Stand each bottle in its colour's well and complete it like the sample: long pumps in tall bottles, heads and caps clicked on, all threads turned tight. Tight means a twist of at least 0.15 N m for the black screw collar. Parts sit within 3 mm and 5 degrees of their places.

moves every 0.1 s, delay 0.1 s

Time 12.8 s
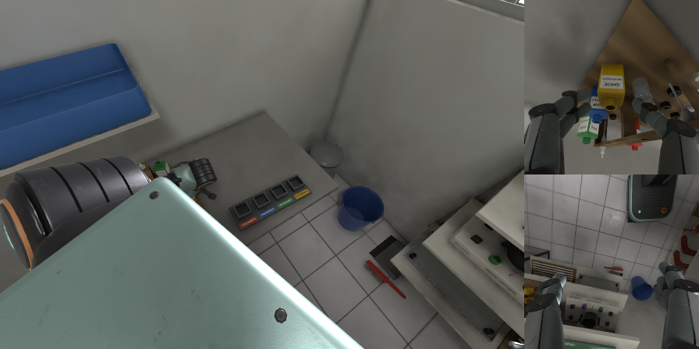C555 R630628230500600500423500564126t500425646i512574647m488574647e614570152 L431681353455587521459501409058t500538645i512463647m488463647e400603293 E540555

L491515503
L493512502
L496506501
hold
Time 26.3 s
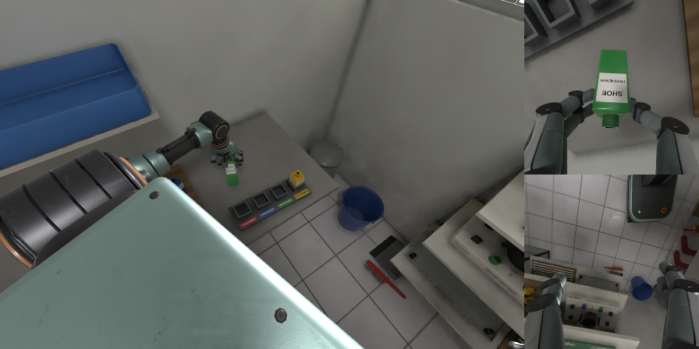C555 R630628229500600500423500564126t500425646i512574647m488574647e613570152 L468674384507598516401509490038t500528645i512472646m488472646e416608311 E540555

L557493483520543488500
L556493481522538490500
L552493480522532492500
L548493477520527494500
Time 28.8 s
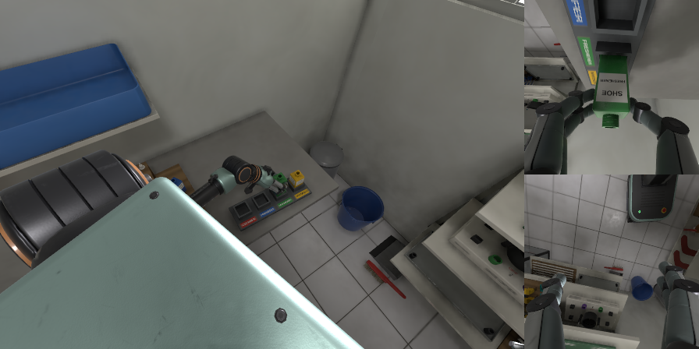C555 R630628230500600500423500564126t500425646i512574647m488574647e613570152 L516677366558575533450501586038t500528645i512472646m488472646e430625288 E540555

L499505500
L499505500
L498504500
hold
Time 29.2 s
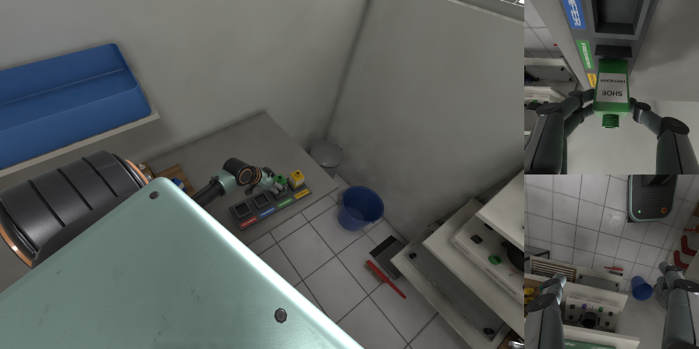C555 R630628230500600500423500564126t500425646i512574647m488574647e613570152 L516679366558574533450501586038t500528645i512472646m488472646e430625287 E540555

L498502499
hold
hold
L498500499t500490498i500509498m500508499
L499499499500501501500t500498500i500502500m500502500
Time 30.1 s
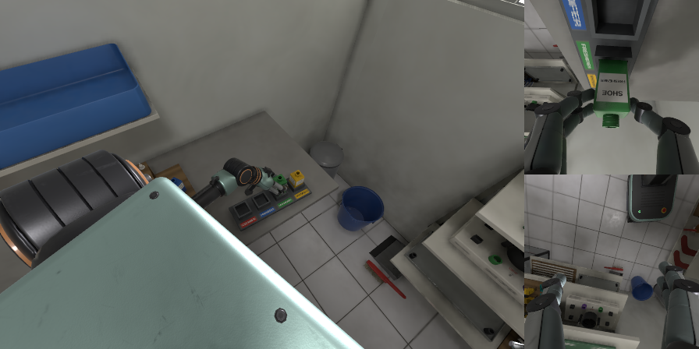C555 R630628230500600500423500564126t500425646i512574647m488574647e613570152 L516679365557575533450500586043t500531645i512470647m488470646e431625287 E540555

L484480491
L486483492m500497500
L492490495t500502500
Li500499500
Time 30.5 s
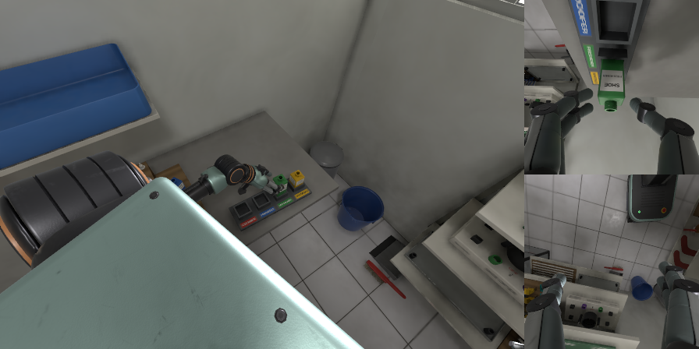C555 R630628230500600500423500564126t500425646i512574647m488574647e614570152 L511672362557575533450500586052t500535645i512466647m488466646e421621288 E540555

L500499500
hold
R499498499 L499498499
R498493499e500495500 L499493499e499494501
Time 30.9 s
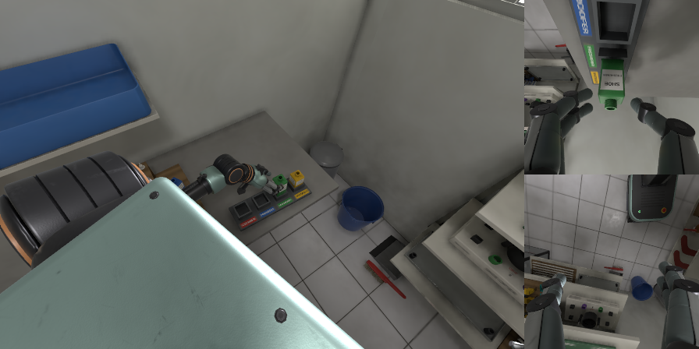C555 R630628230500600500423500564126t500425646i512574647m488574647e613570152 L511672362557575533450500586053t500536645i512465647m488465646e420620288 E540555

R498486499e500488500 L498486499e500486501
R499478499e500479500 L499478500e500479501
R499475499e501474500 L499475500e500477501
R499475499e501474500 L499475500e499477501
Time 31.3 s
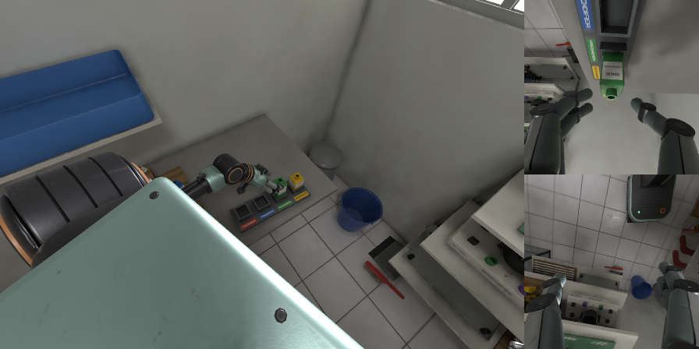C555 R630627230500600500423500564126t500425646i512574647m488574647e614570152 L511671362557575533450500586053t500536645i512465647m488465646e420621288 E540555

R499479499e499482500 L499480499e501479500
R499487499e498492500 L499488499e502486499
hold
hold
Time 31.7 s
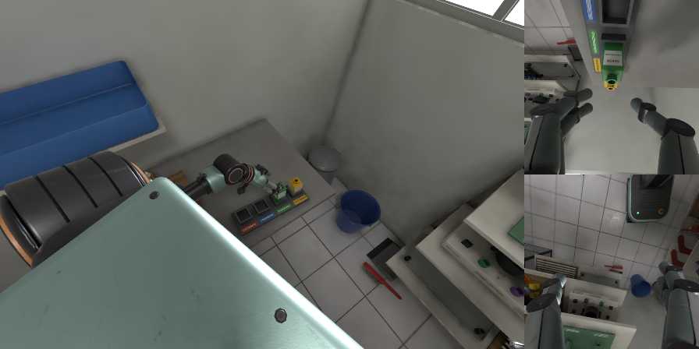C555 R630628230500600500423500564126t500425646i512574647m488574647e614570152 L511672362557575533450500586053t500536645i512465647m488465646e420620288 E540555

hold
hold
hold
B495502505
B483505517
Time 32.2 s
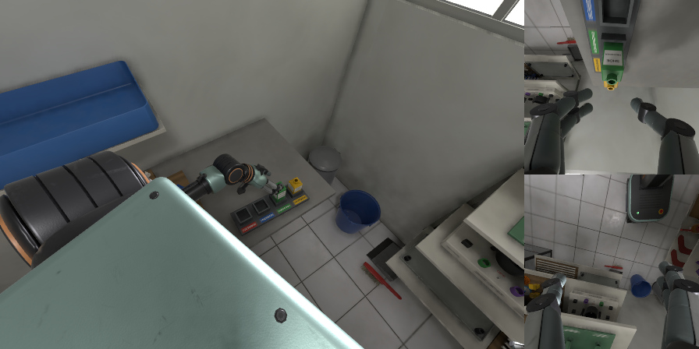C555 R630627230500600500423500564126t500425646i512574647m488574647e613570152 L511671362557575533450500586053t500536645i512465647m488465646e420620288 E540555

B467509531
L494498497500500499500 B455512542
B450514545
B457513540
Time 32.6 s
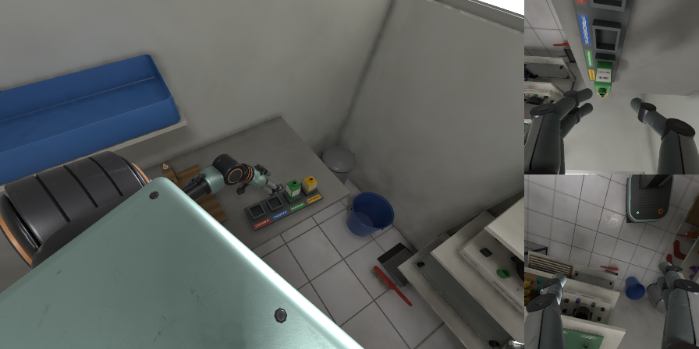C555 R629628229499600500423499564126t500425646i512574647m488574647e610568150 L509672361557575533450500586053t500536645i512465647m488465646e416619286 E540555

B468509530
R507503501 B486504514
hold
hold
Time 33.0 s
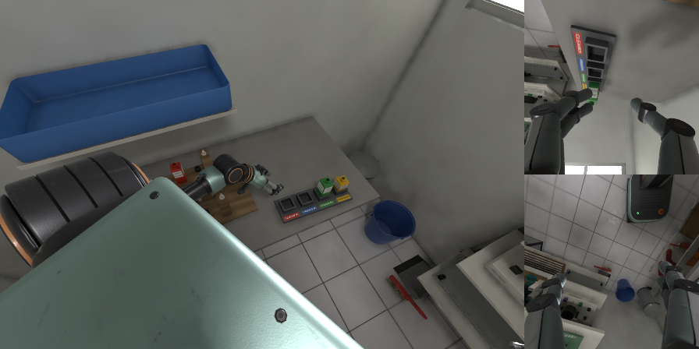C555 R632626230501600500423501564126t500425646i512574647m488574647e618570154 L513671363558574533450501587053t500536645i512465647m488465646e424620290 E540555

hold
hold
hold
hold
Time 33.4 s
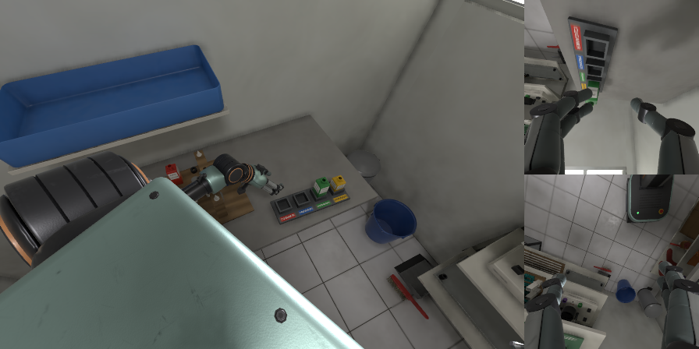C555 R630628229499600500423500564126t500425646i512574647m488574647e611570151 L510672362557575533450500586053t500536645i512465647m488465646e418620287 E540555

hold
hold
hold
hold
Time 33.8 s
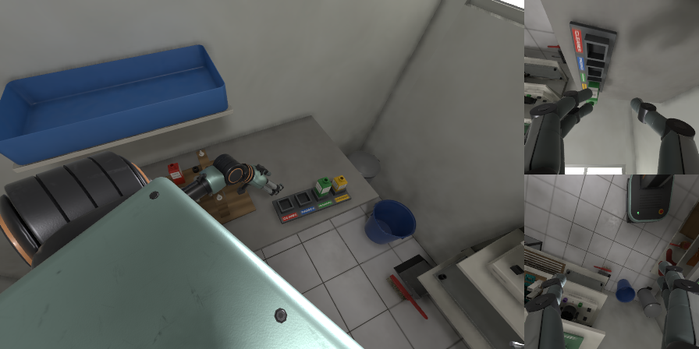C555 R631627230500600500423500564126t500425646i512574647m488574647e614570152 L511671362558575533450500586053t500536645i512465647m488465646e421620288 E540555

L484500502499497501500t500502500i500498500m500498500
L466502504498493502500
L451504506496488503500i500498500m500498500
L444504508495484503500
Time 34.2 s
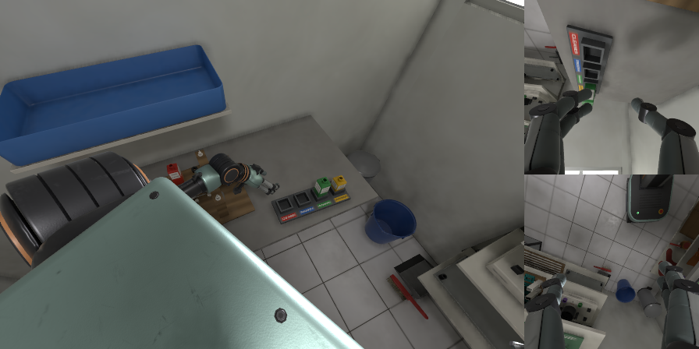C555 R630628230500600500423500564126t500425646i512574647m488574647e613569152 L506672363556576534447501585055t500537645i512465647m488465646e414616289 E540555

L442504510495481504500
L441504510495478504500
L441504509496475504500
L442504508497473504500
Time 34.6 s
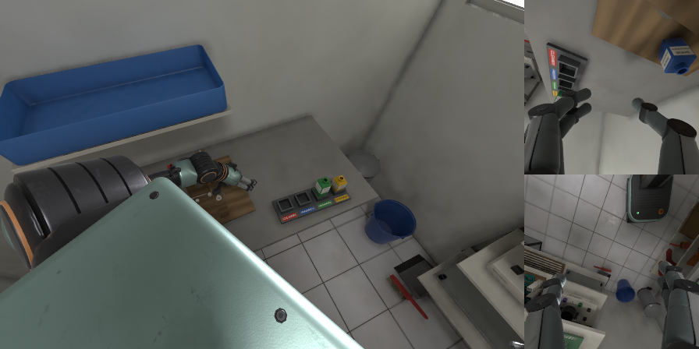C555 R631627230500600500423500564126t500425646i512574647m488574647e614570152 L481674367541582541426503567057t500538645i512463647m488463646e398599297 E540555

L442504508499471504500
L442505509500471503500
L441505509502472502500
L441505509504472501500
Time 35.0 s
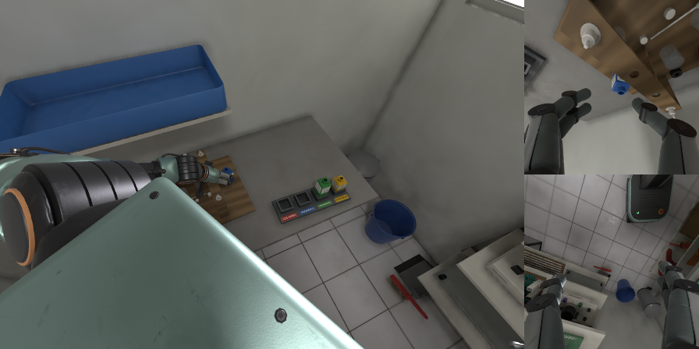C555 R631627230500600500423500564126t500425646i512574647m488574647e614570152 L457676371518584551406500533057t500538645i512463647m488463646e391582305 E540555

L443505509505473500500
L443506510506474500500
L442507511507477500500
L443508511507480500500
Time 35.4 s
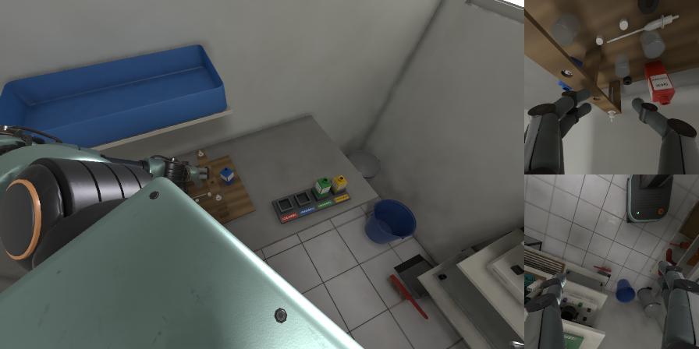C555 R631627230500600500423500564126t500425646i512574647m488574647e614570152 L432679376496581559400498496057t500538645i512463647m488463646e390574308 E540555

L449510511506484500500
L458511511505488499500
L473511511504492499500
L487509509502496500500
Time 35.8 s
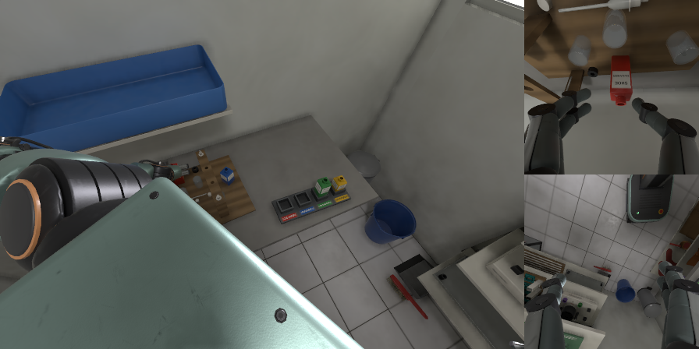C555 R631627230500600500423500564126t500425646i512574647m488574647e614570152 L411683381482576563404501472057t500538645i512463647m488463646e389578304 E540555

L496506505
hold
hold
hold
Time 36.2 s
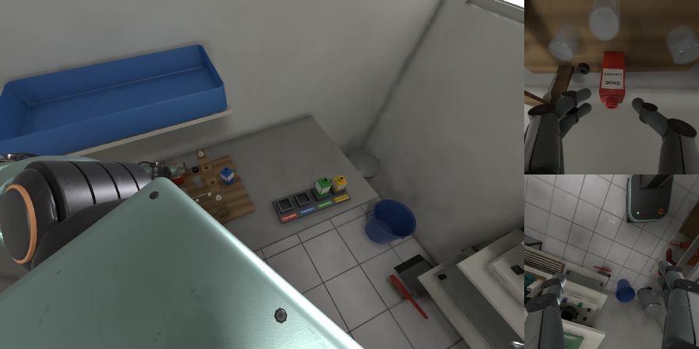C555 R631627230500600500423500564126t500425646i512574647m488574647e614570152 L407686383480575564405501469057t500538645i512463647m488463646e390584301 E540555

L499499499
hold
L498502502
L496507507
L495512511501499500500
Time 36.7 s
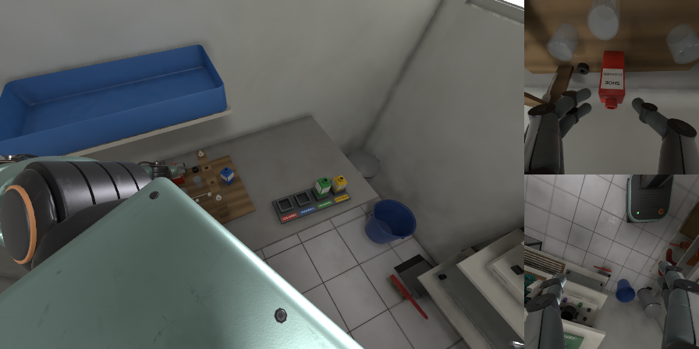C555 R631627230500600500423500564126t500425646i512574647m488574647e614570152 L407687384480575564405501469057t500538645i512463647m488463646e391584301 E540555

L495514513
L496514512
L496511509
L497507505
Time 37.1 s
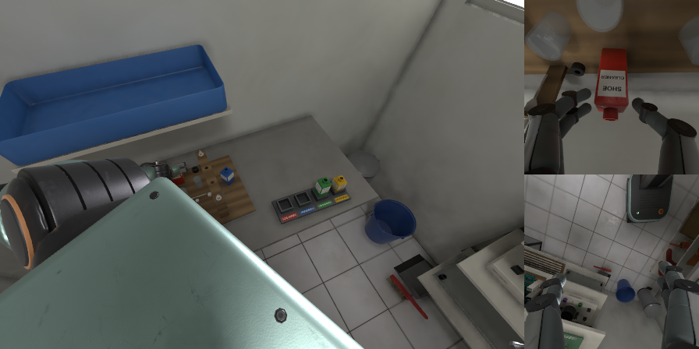C555 R631627230500600500423500564126t500425646i512574647m488574647e614570152 L405692389479574564405501468057t500538645i512463647m488463646e395594298 E540555

L499503502
hold
hold
hold
hold
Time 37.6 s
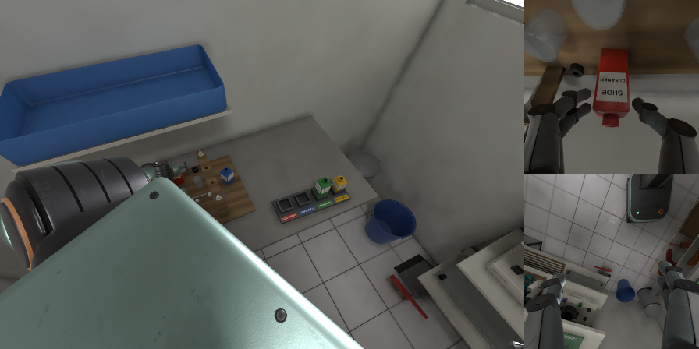C555 R631627230500600500423500564126t500425646i512574647m488574647e614570152 L405694391479574564405501468057t500538645i512463647m488463646e397597298 E540555

Lt500496500i500504500m500504500
Lt500488500i500512500m500512500
Lt500488500i500512500m500512500
Lt500495500i500504500m500504500
Lt500496499i500503499m500503499
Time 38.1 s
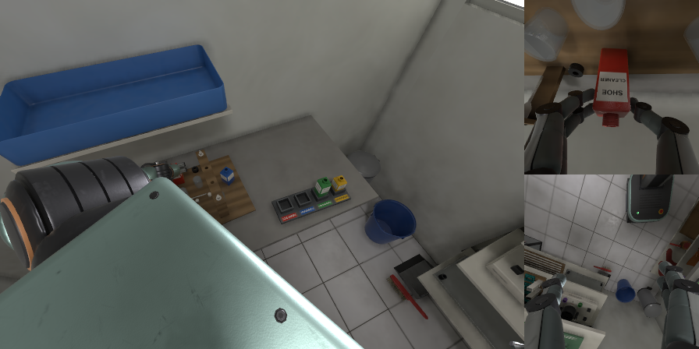C555 R631627230500600500423500564126t500425646i512574647m488574647e614570152 L405694391479574564405501468041t500529646i512471647m488471647e397597298 E540555

Lt500489497i500508498m500507498
Lt500483494i500513496m500513496
Lt500484495m500512497
L500497499t500483495i500514497m500514497
L501490500499502504500
L505480501498506509500
L517471502495515520500
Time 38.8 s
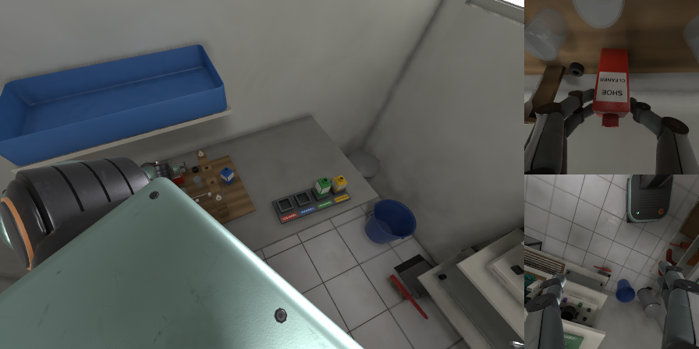C555 R631627230500600500423500564126t500425646i512574647m488574647e614570152 L405693391479574564405499469039t500528645i512472646m488472646e397596298 E540555

L528464504493524530500
L539461504493528535500
L543462502494528534500
L547464498495527530500
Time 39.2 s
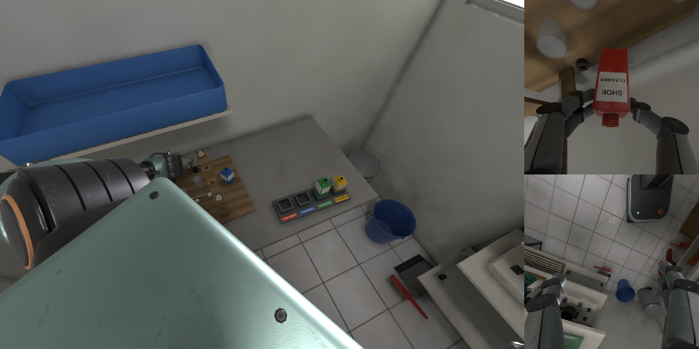C555 R631627229500600500423500564126t500425646i512574647m488574647e614570152 L415679392471570565408462499038t500528645i512472647m488472646e395591302 E540555

L548467495496526525500
L552472491496525519500
L554478488496524514500
L554487485495521506500
